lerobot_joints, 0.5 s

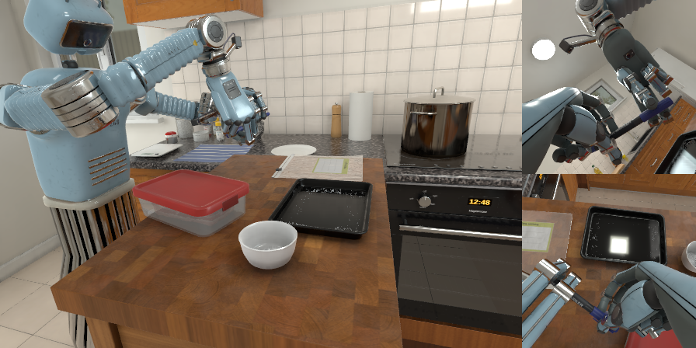R joints 88 41 -48 87 88 -99 96, 524 21 176, -54 55 -64, 66 -20 -72, 7, tips 16 74 127, 26 98 128, 7 98 128, -10 64 58, -22 63 51. L joints 32 66 -26 133 6 -33 55, 554 97 191, 66 -22 -72, -58 47 -67, 27, tips 16 -68 127, 26 -111 128, 7 -111 128, -9 -63 72, -20 -61 63. Torso joints 390. Camera 847 -725 339, -31 89 -33, 95 31 -6
{"right_j1.pos": 88.2, "right_j2.pos": 40.9, "right_j3.pos": -48.1, "right_j4.pos": 87.0, "right_j5.pos": 88.1, "right_j6.pos": -98.8, "right_j7.pos": 96.0, "right_grip.pos": 7, "right_thumb_x.pos": 16.1, "right_thumb_y.pos": 74.2, "right_thumb_z.pos": 126.7, "right_index_x.pos": 26.2, "right_index_y.pos": 97.7, "right_index_z.pos": 127.6, "right_middle_x.pos": 7.5, "right_middle_y.pos": 97.9, "right_middle_z.pos": 127.6, "right_ring_x.pos": -10.0, "right_ring_y.pos": 64.0, "right_ring_z.pos": 58.2, "right_little_x.pos": -21.8, "right_little_y.pos": 63.1, "right_little_z.pos": 50.9, "left_j1.pos": 32.0, "left_j2.pos": 65.7, "left_j3.pos": -26.1, "left_j4.pos": 132.6, "left_j5.pos": 6.3, "left_j6.pos": -33.5, "left_j7.pos": 54.7, "left_grip.pos": 25, "left_thumb_x.pos": 16.2, "left_thumb_y.pos": -68.0, "left_thumb_z.pos": 126.9, "left_index_x.pos": 25.7, "left_index_y.pos": -111.2, "left_index_z.pos": 127.6, "left_middle_x.pos": 6.9, "left_middle_y.pos": -111.0, "left_middle_z.pos": 127.7, "left_ring_x.pos": -9.0, "left_ring_y.pos": -62.9, "left_ring_z.pos": 72.1, "left_little_x.pos": -20.5, "left_little_y.pos": -60.7, "left_little_z.pos": 63.3, "t1.pos": 389.5}

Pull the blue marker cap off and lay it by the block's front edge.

{"right_j1.pos": 88.2, "right_j2.pos": 40.9, "right_j3.pos": -48.0, "right_j4.pos": 87.0, "right_j5.pos": 88.1, "right_j6.pos": -98.8, "right_j7.pos": 96.0, "right_grip.pos": 0, "right_thumb_x.pos": 17.9, "right_thumb_y.pos": 90.1, "right_thumb_z.pos": 120.5, "right_index_x.pos": 23.9, "right_index_y.pos": 87.0, "right_index_z.pos": 124.2, "right_middle_x.pos": 5.8, "right_middle_y.pos": 87.7, "right_middle_z.pos": 123.9, "right_ring_x.pos": -10.4, "right_ring_y.pos": 64.6, "right_ring_z.pos": 58.2, "right_little_x.pos": -21.4, "right_little_y.pos": 62.9, "right_little_z.pos": 51.2, "left_j1.pos": 35.8, "left_j2.pos": 69.3, "left_j3.pos": -28.9, "left_j4.pos": 129.5, "left_j5.pos": 10.1, "left_j6.pos": -27.0, "left_j7.pos": 52.4, "left_grip.pos": 24, "left_thumb_x.pos": 16.2, "left_thumb_y.pos": -67.8, "left_thumb_z.pos": 126.9, "left_index_x.pos": 26.4, "left_index_y.pos": -111.1, "left_index_z.pos": 127.5, "left_middle_x.pos": 7.0, "left_middle_y.pos": -110.7, "left_middle_z.pos": 127.7, "left_ring_x.pos": -9.3, "left_ring_y.pos": -62.8, "left_ring_z.pos": 72.8, "left_little_x.pos": -20.5, "left_little_y.pos": -60.7, "left_little_z.pos": 63.4, "t1.pos": 389.5}
